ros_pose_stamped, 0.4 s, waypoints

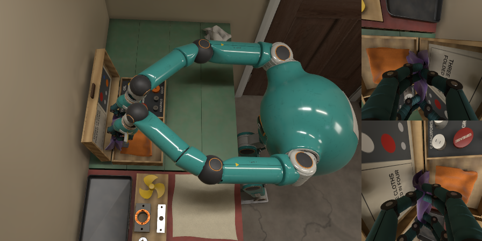R 732 -18 929, 39 2 -92, -92 5 -39, 0, tips 0 -6 142, 12 8 145, -12 7 144. L 738 66 926, 39 -6 -92, 92 -5 39, 0, tips 0 6 142, 12 -6 144, -12 -7 145. Base. Camera 558 585 2126, -5 -44 -90, -100 3 4
right_pose: {position: {x: 0.7324, y: -0.0179, z: 0.9292}, orientation: {x: -0.678, y: 0.706, z: -0.131, w: 0.153}}
right_gripper: {position: 0.0000}
right_thumb: {thumb_x: 0.0000, thumb_y: -0.0057, thumb_z: 0.1419}
right_index: {index_x: 0.0115, index_y: 0.0079, index_z: 0.1445}
right_middle: {middle_x: -0.0115, middle_y: 0.0075, middle_z: 0.1444}
left_pose: {position: {x: 0.7375, y: 0.0661, z: 0.9265}, orientation: {x: 0.714, y: 0.671, z: 0.121, w: 0.159}}
left_gripper: {position: 0.0000}
left_thumb: {thumb_x: 0.0000, thumb_y: 0.0057, thumb_z: 0.1419}
left_index: {index_x: 0.0115, index_y: -0.0062, index_z: 0.1439}
left_middle: {middle_x: -0.0115, middle_y: -0.0067, middle_z: 0.1445}
base: {forward: 0.0000, left: 0.0000, turn_left: 0.000}

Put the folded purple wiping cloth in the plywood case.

right_pose: {position: {x: 0.6596, y: -0.0136, z: 0.8556}, orientation: {x: -0.682, y: 0.714, z: -0.097, w: 0.123}}
right_thumb: {thumb_x: 0.0000, thumb_y: 0.0182, thumb_z: 0.1264}
right_index: {index_x: 0.0115, index_y: -0.0125, index_z: 0.1339}
right_middle: {middle_x: -0.0115, middle_y: -0.0129, middle_z: 0.1336}
left_pose: {position: {x: 0.6644, y: 0.0699, z: 0.8534}, orientation: {x: 0.719, y: 0.678, z: 0.090, w: 0.126}}
left_thumb: {thumb_x: 0.0000, thumb_y: -0.0181, thumb_z: 0.1268}
left_index: {index_x: 0.0115, index_y: 0.0137, index_z: 0.1336}
left_middle: {middle_x: -0.0115, middle_y: 0.0139, middle_z: 0.1333}
